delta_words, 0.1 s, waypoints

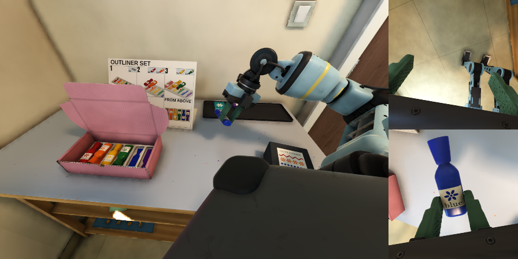R 121 304 429, -38 92 -6, 91 38 18, 32. L -390 247 -210, 0 100 0, 62 0 78, 110. Base. Head -52 40. Camera 433, 0 64 77, 100 0 0

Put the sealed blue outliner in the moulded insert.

R left 74 up 4 near 58 tipaway 1 cw 2 tipright 9 close 5 L down 1 tipaway 0 B500500500 E504500
